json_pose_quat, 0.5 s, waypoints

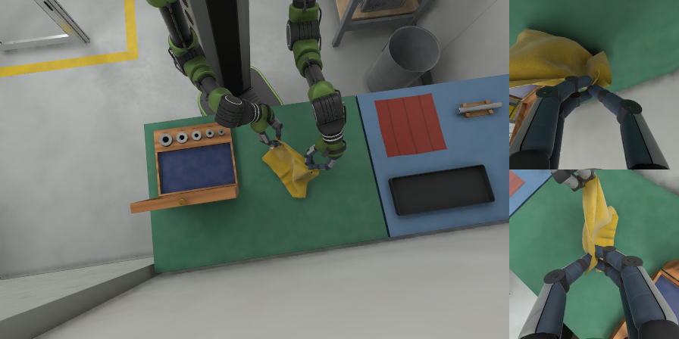R 497 -128 174, 59 18 -79, 31 -95 1, 0, tips 0 -5 146, 12 3 147, -12 5 147. L 643 -73 174, 16 -40 -90, 94 34 1, 0, tips 0 0 144, 12 -12 146, -12 -8 146. Base. Camera 698 -356 1111, -16 11 -98, 55 83 0
{"right": {"position": [0.497, -0.128, 0.174], "rotation": [0.046, -0.933, -0.151, -0.322], "gripper": 0.000, "thumb": [0.000, -0.005, 0.146], "index": [0.012, 0.003, 0.147], "middle": [-0.012, 0.005, 0.147]}, "left": {"position": [0.643, -0.073, 0.174], "rotation": [0.184, 0.561, 0.798, -0.121], "gripper": 0.000, "thumb": [0.000, 0.000, 0.144], "index": [0.012, -0.012, 0.146], "middle": [-0.012, -0.008, 0.146]}, "base": [0.000, 0.000, 0.000]}

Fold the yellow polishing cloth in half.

{"right": {"position": [0.455, -0.057, 0.103], "rotation": [0.040, -0.956, -0.167, -0.239], "thumb": [0.000, 0.026, 0.125], "index": [0.012, -0.020, 0.133], "middle": [-0.012, -0.022, 0.132]}, "left": {"position": [0.603, -0.001, 0.103], "rotation": [0.188, 0.547, 0.802, -0.149], "gripper": 0.001, "thumb": [0.000, -0.025, 0.127], "index": [0.012, 0.009, 0.136], "middle": [-0.012, 0.012, 0.136]}}
